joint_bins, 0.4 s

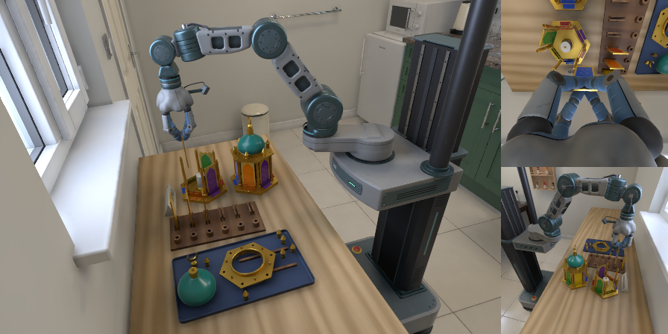R joints 22 -9 28 71 -1 81 -56, 646 -163 276, 0 0 -100, 73 69 0, 6, tips 0 -13 156, 12 0 156, 0 12 156, -12 0 156. Torso joints 583. Base. Camera 664 800 730, -20 -82 -54, -96 28 -7

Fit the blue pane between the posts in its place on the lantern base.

134 141 175 68 123 141 111 0 128 128 128 128 128 128 128 128 128 128 128 128 128 128 128 128
